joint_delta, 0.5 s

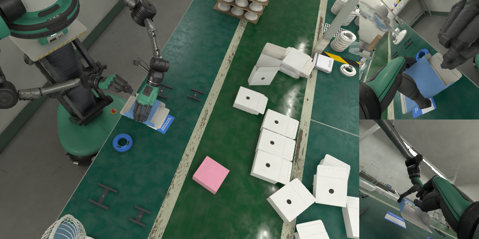R joints 22 25 -78 100 -92 -59 112, 421 76 129, 87 32 -37, 35 13 93, 0, tips 15 36 124, 16 57 125, 6 43 74, -9 40 66, -21 39 59. L joints 49 33 -52 83 80 -63 -46, 516 70 89, 1 -4 -100, -24 97 -5, 96, tips 15 17 119, 21 -110 121, 4 -109 123, -13 -109 120, -28 -103 103. Torso joints 291. Base. Camera 1001 -311 1039, -30 41 -86, 74 67 6

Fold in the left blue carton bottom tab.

R500502500501500500502500t500500500i500500500m500500500r500500500l500500500 L501498499498499500501500t499497501i499508503m500501501r500500500l500499500 B464594500
